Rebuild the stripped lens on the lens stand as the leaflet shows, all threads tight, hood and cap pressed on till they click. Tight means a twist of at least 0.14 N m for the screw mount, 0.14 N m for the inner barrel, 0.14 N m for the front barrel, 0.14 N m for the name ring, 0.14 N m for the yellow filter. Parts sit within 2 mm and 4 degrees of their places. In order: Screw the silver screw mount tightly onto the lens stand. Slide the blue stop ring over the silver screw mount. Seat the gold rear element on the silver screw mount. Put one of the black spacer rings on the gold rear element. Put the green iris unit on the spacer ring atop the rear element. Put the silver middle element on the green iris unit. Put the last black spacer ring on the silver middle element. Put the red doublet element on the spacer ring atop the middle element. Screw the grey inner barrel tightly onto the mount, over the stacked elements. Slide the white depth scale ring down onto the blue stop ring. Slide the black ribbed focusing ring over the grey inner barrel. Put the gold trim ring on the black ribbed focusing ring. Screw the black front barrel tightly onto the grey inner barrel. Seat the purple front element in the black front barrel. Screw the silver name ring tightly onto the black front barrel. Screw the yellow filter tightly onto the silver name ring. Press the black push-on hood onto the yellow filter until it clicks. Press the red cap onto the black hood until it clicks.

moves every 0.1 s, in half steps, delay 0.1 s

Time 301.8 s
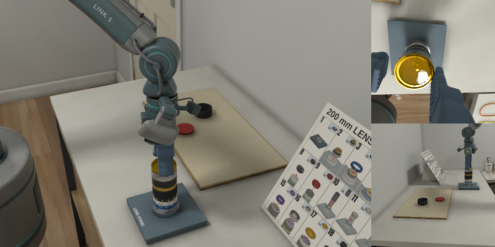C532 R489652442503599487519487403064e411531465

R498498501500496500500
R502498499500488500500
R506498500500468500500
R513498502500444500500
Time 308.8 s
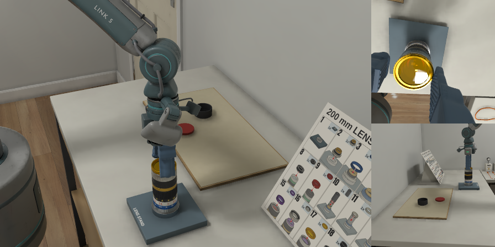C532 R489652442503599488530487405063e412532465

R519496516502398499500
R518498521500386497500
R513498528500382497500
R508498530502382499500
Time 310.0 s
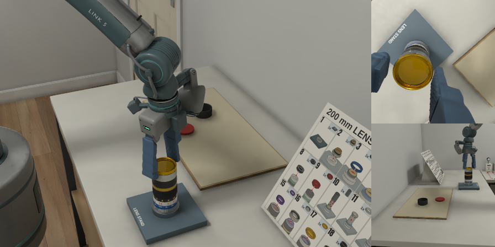C532 R491652455507599511551487585063e411531464

R467496505502382499500
R465496496502382499500
R468498490500382500500
R471498485500384500500
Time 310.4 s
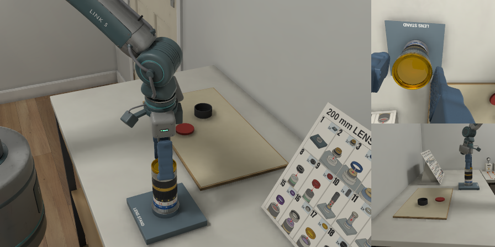C532 R485652456497599513473487595063e411532464

R476498481500384500500
R479496476500382500500
R485496473498382501500
R491496474498390501500
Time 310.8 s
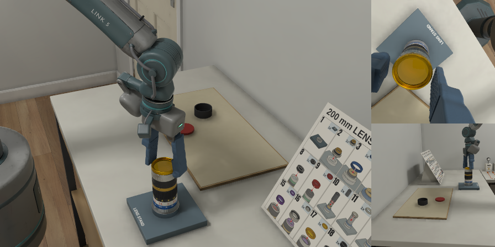C532 R480652452489599507412487545063e412532464

R496498477500404500500
R500498482500428500496
R502498490500456500500
R502498496498478501478
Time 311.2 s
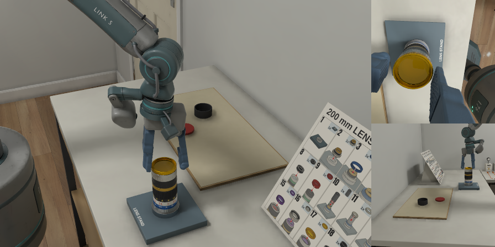C532 R480652447487599498403487480063e412532464

R500498500
R498498501499498498500
hold
R497498500500500500500
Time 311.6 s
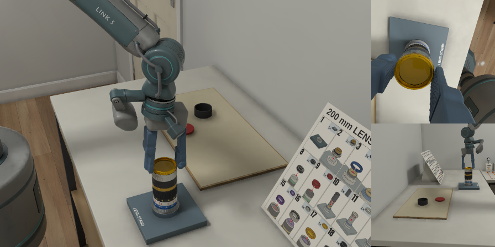C532 R480652447487599496405487471055e413532464

hold
hold
hold
R495498507500524500500
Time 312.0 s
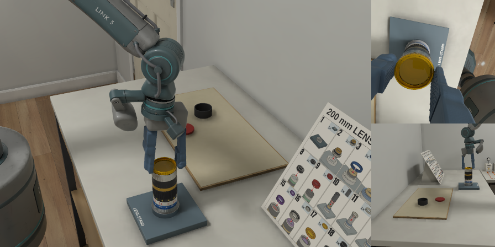C532 R480652447488599497405487471055e413532464

R496498514500552500500
R497498521498584501500
R499498527498606501500
R506498529500620500500
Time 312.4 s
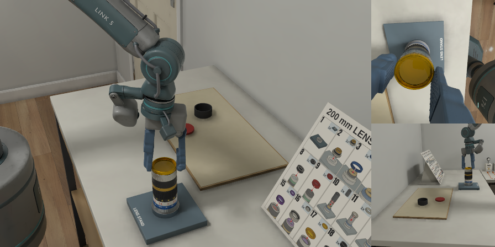C532 R480652449487599500401487502055e413532464

R511498528500622500500
R515498524500622500500
R520498520500622500500
R523498515502622499500
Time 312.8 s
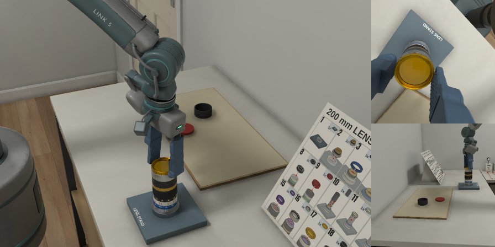C532 R482652454491599509435487575055e412532464

R525498508502622499500
R525498502500622500500
R526498496500622500500
R523498490500622500500
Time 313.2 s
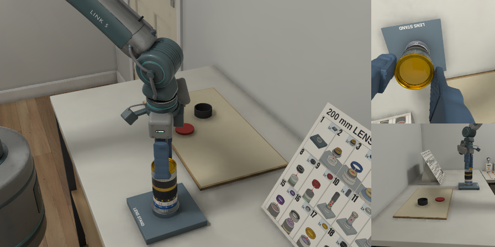C532 R488652456502599513514487598055e412532464

R520498483499624498500
R516498479497624500500
R510498475497622500500
R505498475498622501500
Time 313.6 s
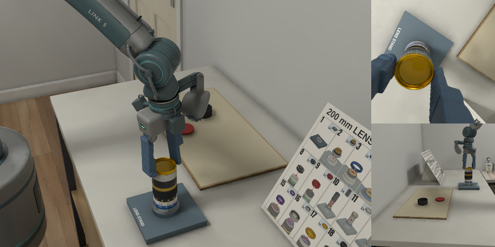C532 R493652453511599507583487554055e411531464

R499498472498622501500
R492498472498622501500
R486498475498618501500
R486498480498600501500
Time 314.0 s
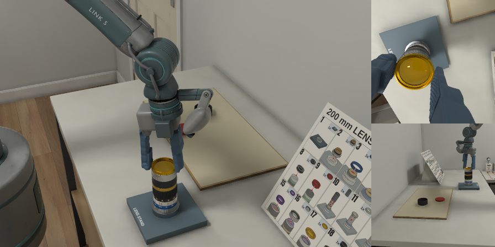C532 R494652447513599497595487473055e411531465

R485498486498576501500
R488498492498556501500
R488498495500544503500
R490498498500532503500
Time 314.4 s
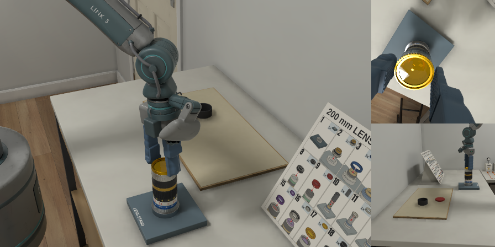C532 R492652444509599490566486426055e411531465

R492498499500524500500
hold
R496498501500506500500
hold
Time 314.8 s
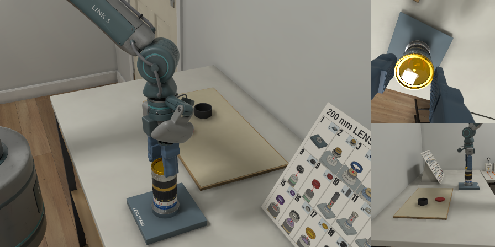C532 R491652443507599489552487416054e411531465

hold
R497498500500500500510
hold
R497496500
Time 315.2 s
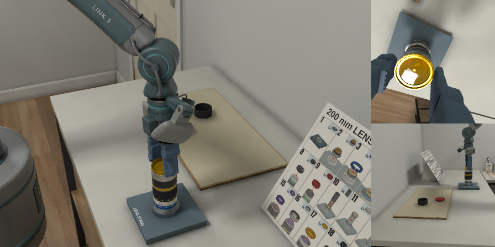C532 R491652443507599489552487416058e411531465

hold
hold
R498494501
R500482503
R501470510500498500503
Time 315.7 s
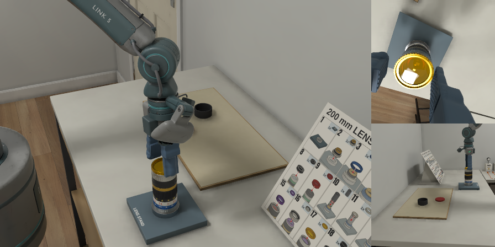C532 R491652443507599489552487415065e411531465

R507466533500496500500
R512474561501494502500
R520486591501492502500
R524496608503492500500
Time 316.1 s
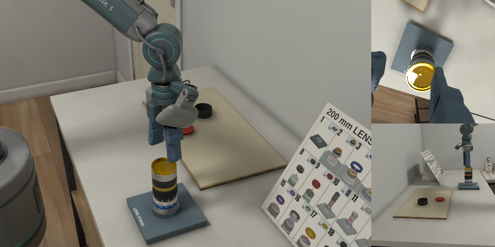C532 R493646451506599489554488417068e410530468

R529502620503492500500
R529508626504492502500
R529514628504492502500
R529518628503492500500
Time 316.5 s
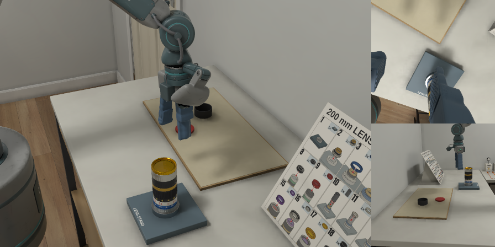C532 R499647475506599491559489420068e414532476

R529520626503492500500
R529522626504492502500
R529524626504492502500
R529528626503492500500
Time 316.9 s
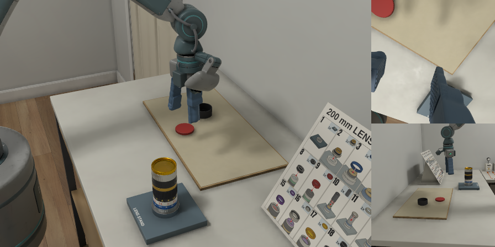C532 R505652501505600492563491423068e421537486

R529530626503492500500
R529532623504492502500
R529536623506492500500
R528540621504492499500
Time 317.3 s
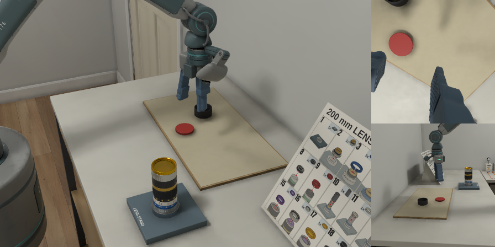C532 R510658526504600494568493427068e429546498

R528542616503492500500
R526544607503492500500
R522546590503492500500
R515546569503494500500
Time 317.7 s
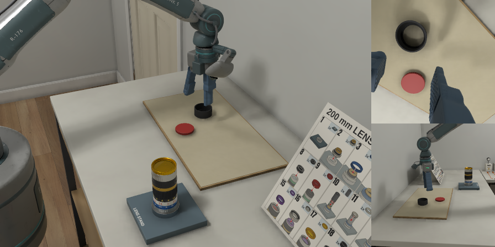C532 R516667549503600495572494430068e437559511

R511540543504494499500
R507534523504496499500
R502518509
hold
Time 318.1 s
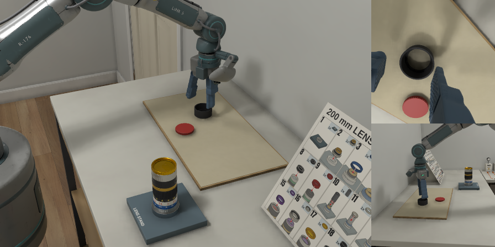C532 R518675557503600496574495433068e441569517

hold
hold
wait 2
R500498494
hold
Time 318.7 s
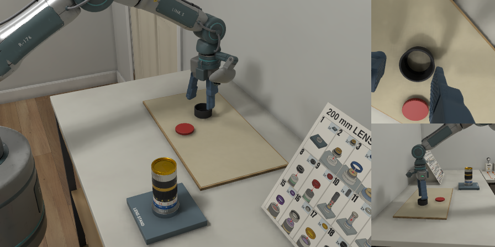C532 R518676557503600497574496433068e441569517

hold
hold
hold
R502502499
R504504499
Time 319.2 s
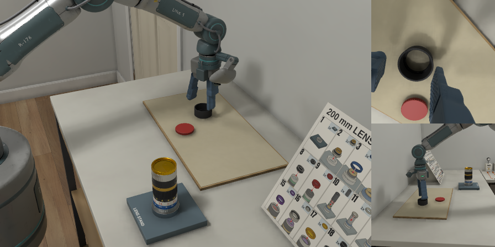C532 R518676557503600497574496433068e441569517

R504508499
R502506499
R499508498
R499508498
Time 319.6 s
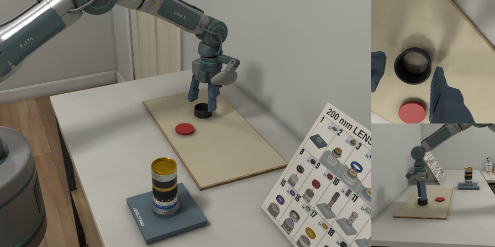C532 R519678557503600497574496433068e442571517

R497510500
R497508500
R499508498
R499508498
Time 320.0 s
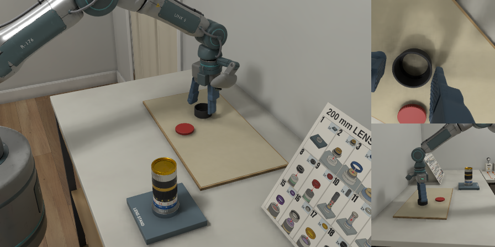C532 R519680557503600497574496433068e442572517

R499508498
R499508498
R499508498
R499508498
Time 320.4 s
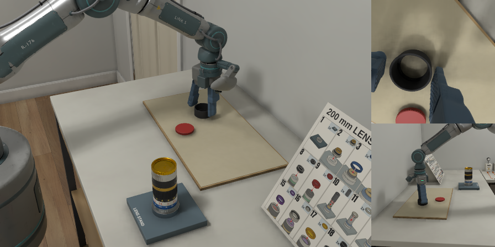C532 R519682557503600497574496433068e443573518

R497506500
hold
hold
R499496498500500500476
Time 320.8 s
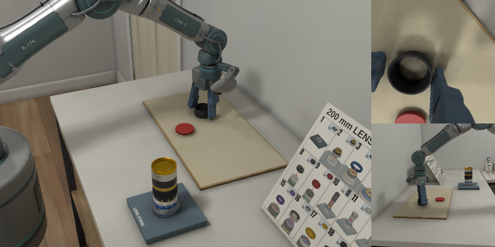C532 R519684557503600497574496433068e443574518

hold
hold
R497498497
hold
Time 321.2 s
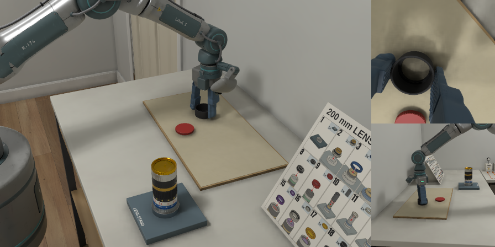C532 R519684557503600497574496433056e443574518

hold
R499496498
R497482497
R496466493
R493448477
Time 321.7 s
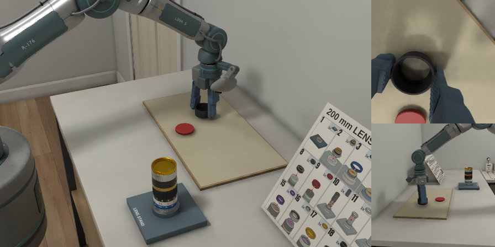C532 R519682557503600497574496433056e443573518

R488442455
R481438429
R476436407
R473438392
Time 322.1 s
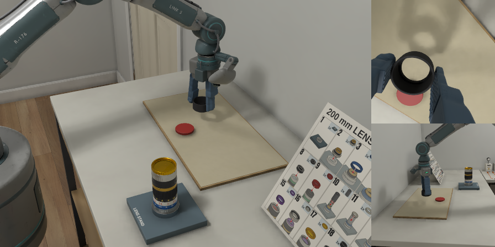C532 R516671547504600497574495433056e439563512

R471442383
R468448380
R470450379
R468454377
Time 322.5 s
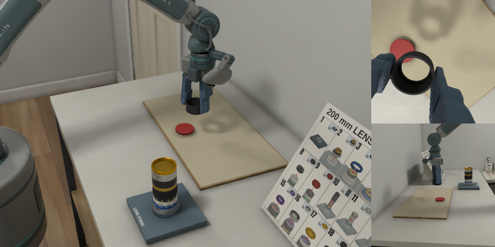C532 R511660524504600498574496433056e432549499

R468458377
R467460376
R467462376
R467464376
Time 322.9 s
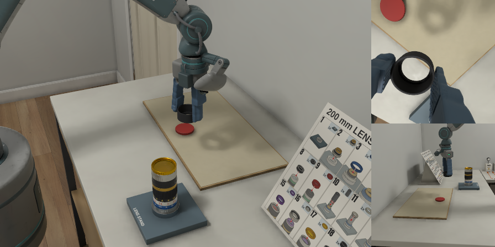C532 R505652499504600498574496433056e424539487

R468466374498500501500
R468470374
R468472374
R467476378
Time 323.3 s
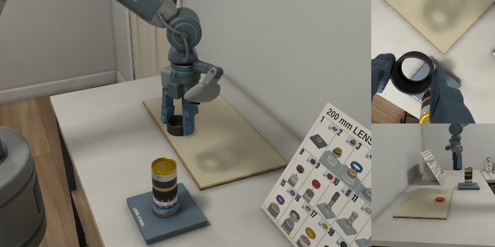C532 R500646473503600498574496433056e416534476

R469480384
R472488397
R478496416
R483504441
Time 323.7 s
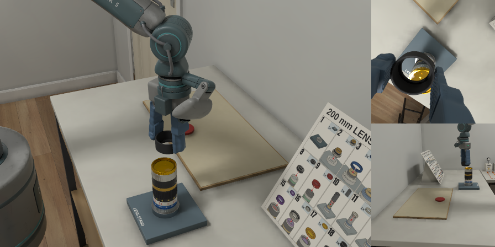C532 R494643451503600498574496433056e411531467

R487510461
R493508480
hold
R498498501
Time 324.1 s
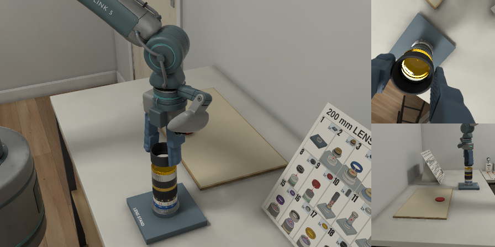C532 R493645444503600497574496433056e411531464

hold
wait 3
R495498504
hold
hold
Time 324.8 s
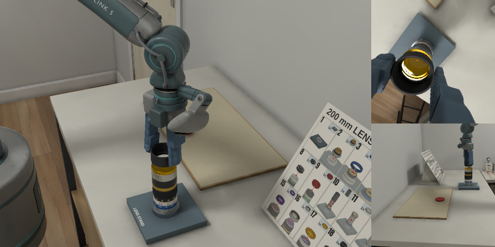C532 R493645444503600497574496433056e411531464

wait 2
R498500501
R498504501
R498506501
R497508503
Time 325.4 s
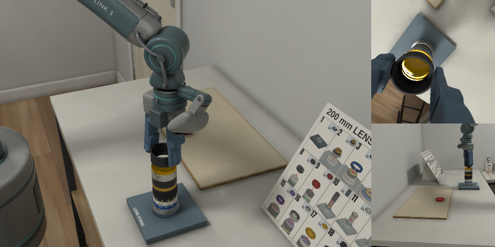C532 R493646444503600497574496433056e411532464

R496506501
R496506501
R497506500
R498506501
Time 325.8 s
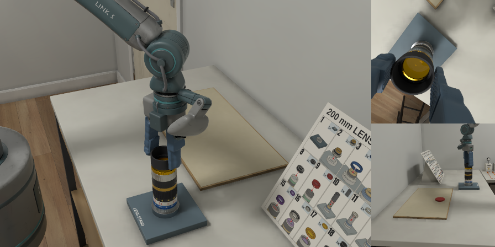C532 R492648444503600497574496433056e412532464

R498504501
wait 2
R498502501
R498506501
R500510500
R500514500
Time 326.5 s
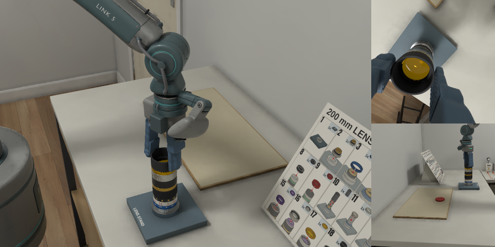C532 R493649444503600497574496433056e413533464

R500518500
R499520498
R500518500
hold
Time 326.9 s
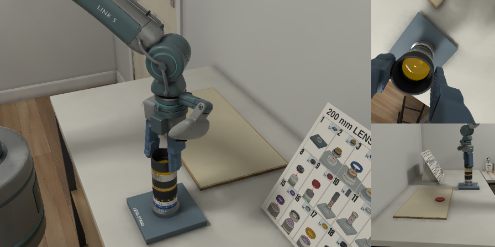C532 R493649444502600498574497433056e414533463

R500510500
R498504501
R498498501
R498492501
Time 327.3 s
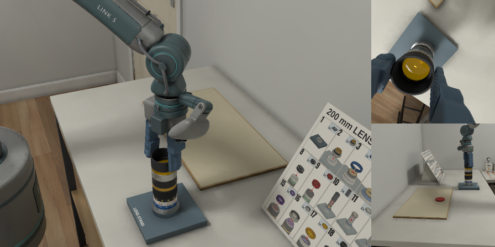C532 R493649444502600497574497433056e414533463

hold
R498492501
hold
R498492501
hold
R498494501500500497510
R500496500502500499507
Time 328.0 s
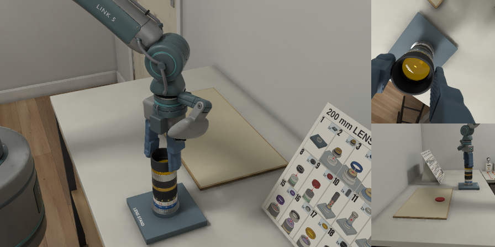C532 R492649444502600497574496433056e413532464

R499498498500500500509
R497500500
R497490500
R498474501
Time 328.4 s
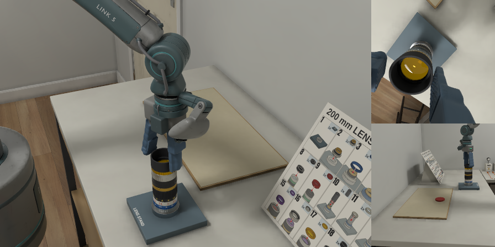C532 R493649444503600497574496433067e413533463

R499458508
R500446521
R502452548499500498500
R507472581499498498500
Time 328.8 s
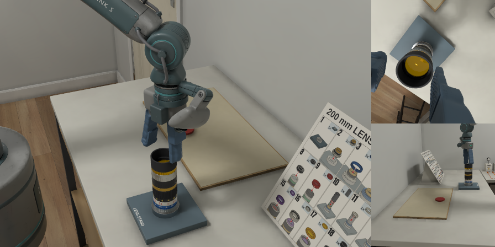C532 R493642446503600497574496433067e410531465

R510500610499498498500
R515518622499498498500
R513530623499498498500
R512536621499496498500
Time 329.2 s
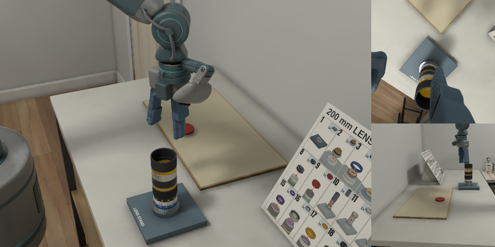C532 R495640465504600496575494434067e409530472

R511542620499496496500
R512546619
R512550616500498497500
R512552616500498497500
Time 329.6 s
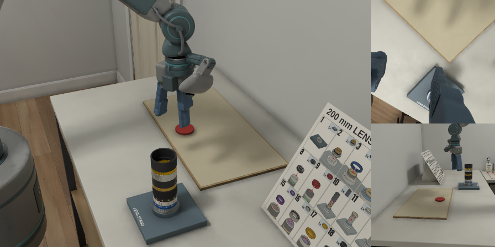C532 R498649489506600494576491436067e415533482

R513556613500498497500
R511560611500496497500
R512564606499496496500
R511566599
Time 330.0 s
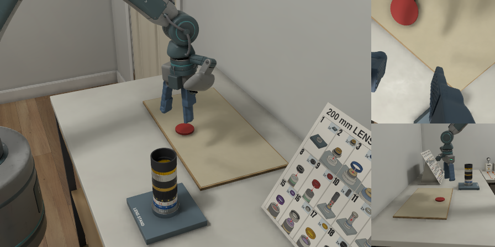C532 R501660512507599493577490437067e423540493

R509564584500498497500
R508562567500498497500
R505554546500498497500
R502544527
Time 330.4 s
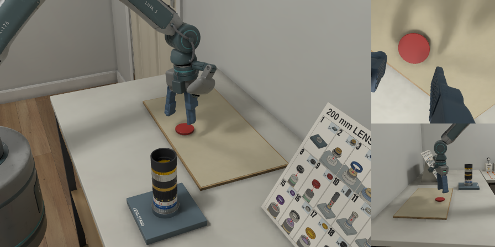C532 R502674530509599492578488439067e430549504

R500528513
hold
hold
R499498498
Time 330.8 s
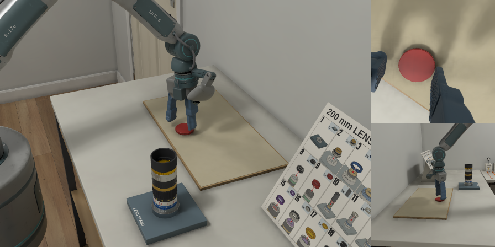C532 R503680534510599492578487439067e432553508

hold
hold
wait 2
R499498496
hold
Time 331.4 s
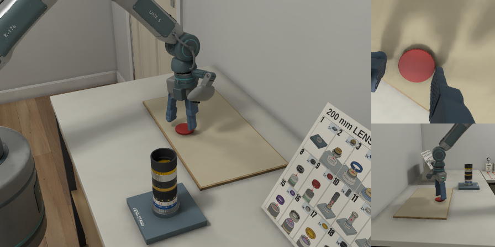C532 R503680534510599492578487439067e433553508

hold
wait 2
R502500499
R506504498
R506506498499498498500
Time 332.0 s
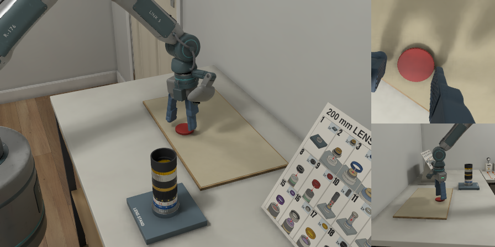C532 R503681534510599492578487439067e433553507

R504506499
R500506500
R499508498
R499510498
